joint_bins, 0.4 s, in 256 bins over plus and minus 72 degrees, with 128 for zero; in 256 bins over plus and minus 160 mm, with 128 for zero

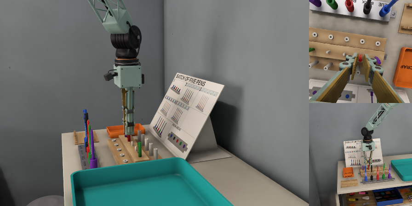R joints 47 52 86 0 43 42, 633 -653 890, 0 1 -100, 100 1 0, 19. Torso joints 152. Camera -449 -431 1223, 94 -28 -21, -29 -96 -1

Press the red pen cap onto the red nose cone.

128 128 128 128 128 128 27 128
